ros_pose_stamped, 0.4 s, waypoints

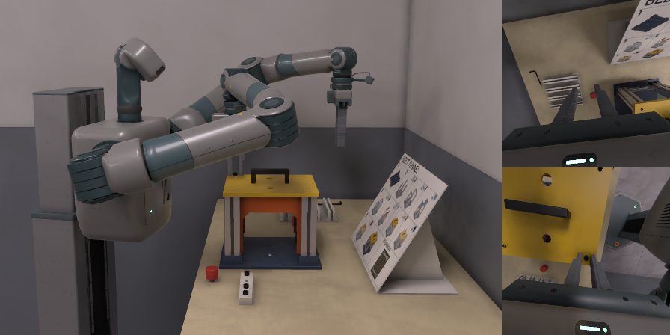R 285 207 220, 0 0 -100, -98 -21 0, 20. L 565 450 278, 0 0 -100, 21 -98 0, 42. Base. Camera 720 -1487 580, -22 96 -20, 97 22 0
right_pose: {position: {x: 0.2854, y: 0.2069, z: 0.2200}, orientation: {x: 0.776, y: -0.630, z: -0.001, w: 0.002}}
right_gripper: {position: 0.0202}
left_pose: {position: {x: 0.5646, y: 0.4499, z: 0.2777}, orientation: {x: 0.994, y: 0.106, z: -0.001, w: 0.001}}
left_gripper: {position: 0.0418}
base: {forward: 0.0000, left: 0.0000, turn_left: 0.000}

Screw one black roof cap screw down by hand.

right_pose: {position: {x: 0.2852, y: 0.2067, z: 0.2191}, orientation: {x: 0.670, y: -0.742, z: -0.001, w: 0.003}}
right_gripper: {position: 0.0002}
left_pose: {position: {x: 0.5645, y: 0.4500, z: 0.2777}, orientation: {x: 0.994, y: 0.106, z: -0.001, w: 0.000}}
